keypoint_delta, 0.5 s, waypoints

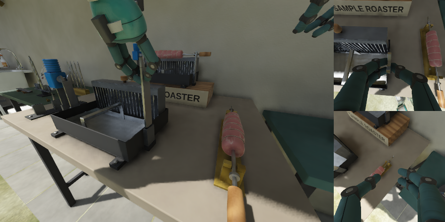R 325 -68 320, -18 82 54, 95 0 32, 37, tips 0 -28 145, 12 27 147, -12 26 146. L -55 38 291, 20 83 53, 91 5 -42, 0, tips 0 8 144, 12 -8 145, -12 -8 145. Base. Head 0 24. Camera 1056, 0 41 91, 100 0 0

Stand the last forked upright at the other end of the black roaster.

R500500500504500501496500498t500500499i500501500m500500500 L500509499t500474484i500524486m500524487 B500500500 E500499
